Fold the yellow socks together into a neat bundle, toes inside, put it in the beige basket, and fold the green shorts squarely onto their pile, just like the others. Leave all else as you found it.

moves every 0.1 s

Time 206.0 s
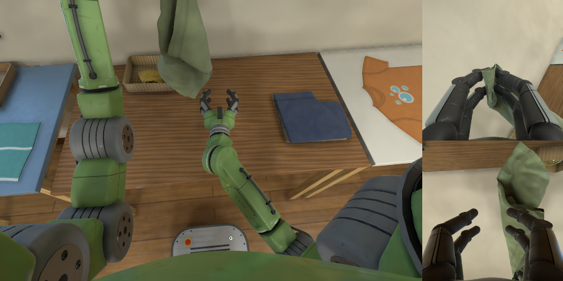C562 R506637362501517599400500501050t518467647i518533646m482532647r482467647e553643242 L475542405550507586564564458000t518507648i518492648m482493648r482509648e446593297 E495562

hold
hold
L500499498
hold
hold
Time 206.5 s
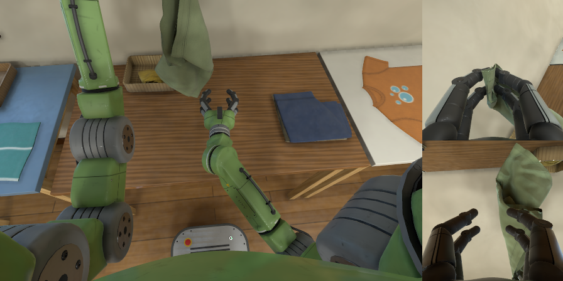C562 R506637362501517599400500501050t518467647i518533646m482532647r482467647e553643242 L475542405550507586564564458000t518507648i518492648m482493648r482509648e446593297 E495562

hold
hold
hold
hold
hold
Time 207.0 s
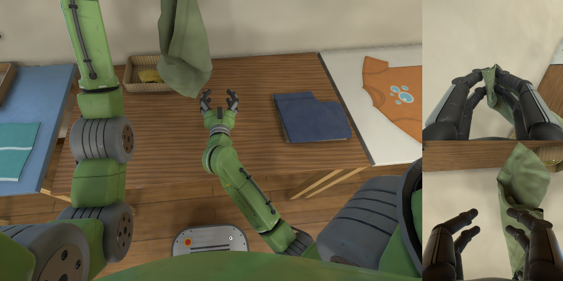C562 R506637362501517599400500501050t518467647i518533646m482532647r482467647e553643242 L475542405550507586564564458000t518507648i518492648m482493648r482509648e446593297 E495562

hold
hold
hold
hold
hold
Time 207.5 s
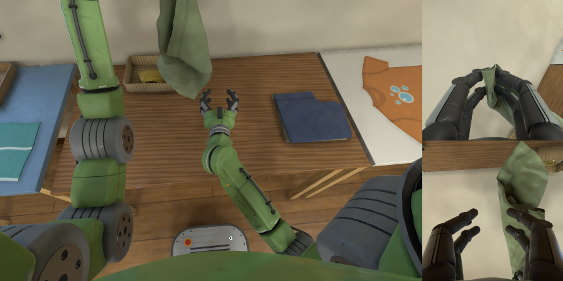C562 R506637362501517599400500501050t518467647i518533646m482532647r482467647e553643242 L475542405550507586564564458000t518507648i518492648m482493648r482509648e446593297 E495562

hold
hold
hold
hold
hold
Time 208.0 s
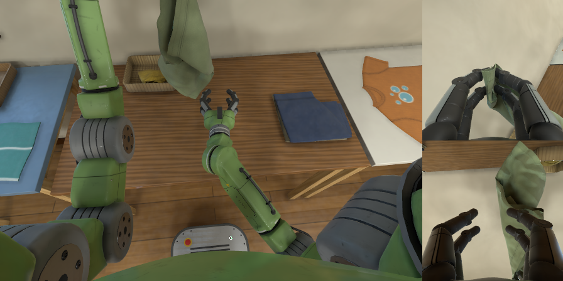C562 R506637362501517599400500501050t518467647i518533646m482532647r482467647e553643242 L475542405550507586564564458000t518507648i518492648m482493648r482509648e446593297 E495562

hold
hold
hold
hold
hold
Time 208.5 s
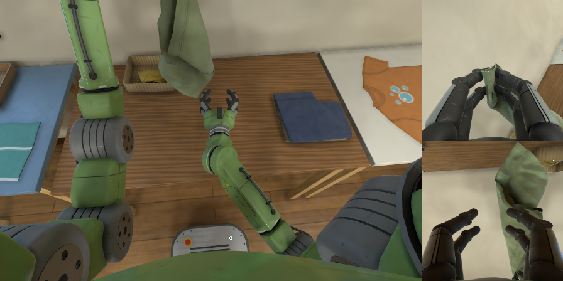C562 R506637362501517599400500501050t518467647i518533646m482532647r482467647e553643242 L475542405550507586564564458000t518507648i518492648m482493648r482509648e446593297 E495562

hold
hold
hold
hold
hold
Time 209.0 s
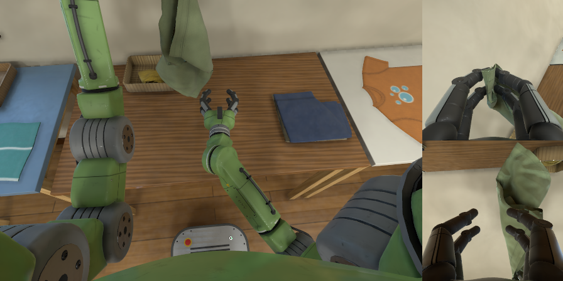C562 R506637362501517599400500501050t518467647i518533646m482532647r482467647e553643242 L475542405550507586564564458000t518507648i518492648m482493648r482509648e446593297 E495562

hold
hold
hold
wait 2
L500498498500500499500
L501498498499500498500
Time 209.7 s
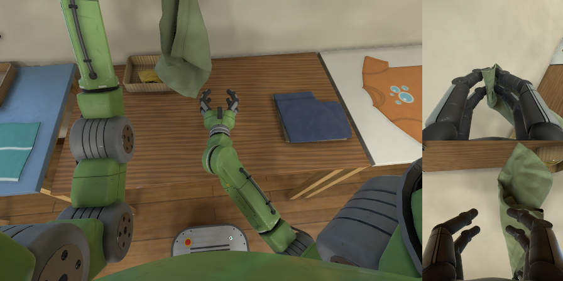C562 R506637362501517599400500501050t518467647i518533646m482532647r482467647e553643242 L475542405550507586564564458000t518507648i518492648m482493648r482509648e446593297 E495562

L501499498499500498500
L501499498498500497500
L501499498498500496500
L502498498498500496500
L502499499498500495500
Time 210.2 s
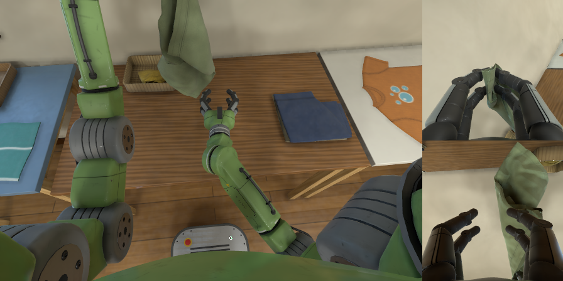C562 R506637362501517599400500501050t518467647i518533646m482532647r482467647e553643242 L475542405551507586568559456000t518507648i518492648m482493648r482509648e446593297 E495562

L502498499497499495500
L502499498497499494500
L503498497497500493500
L503499498496500493500
L502498498496499492500
